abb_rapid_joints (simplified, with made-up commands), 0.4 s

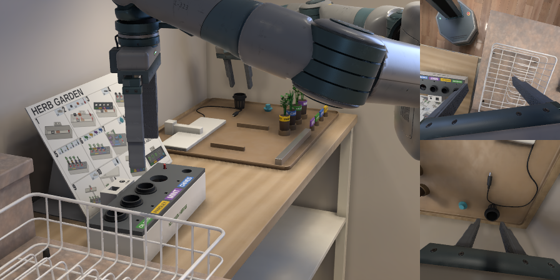R joints 85 68 -95 37 -105 79 -97, 503 -914 93, -13 -35 -93, 94 -35 0, 57. L joints 113 52 -95 86 103 -104 35, 624 398 332, 0 0 -100, 0 100 0, 128. Torso joints 718. Base. Camera 440 1409 697, 7 -94 -33, -100 -7 -2
T_ROB_R: MoveAbsJ [85.1,67.8,-95.0,37.5,-105.5,79.2,-96.6], v10, fine, tool0;
T_ROB_R: g_MoveTo 56.7;
T_ROB_L: MoveAbsJ [113.3,52.4,-95.4,86.5,103.5,-103.8,35.1], v10, fine, tool0;
T_ROB_L: g_MoveTo 128.0;
Set_torso [718.5];
Set_base [0.0,0.0,0.0];

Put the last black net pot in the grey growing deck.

T_ROB_R: MoveAbsJ [81.8,65.9,-94.7,34.5,-103.9,76.5,-97.0], v60, fine, tool0;
Set_base [0.0,0.1,0.0];
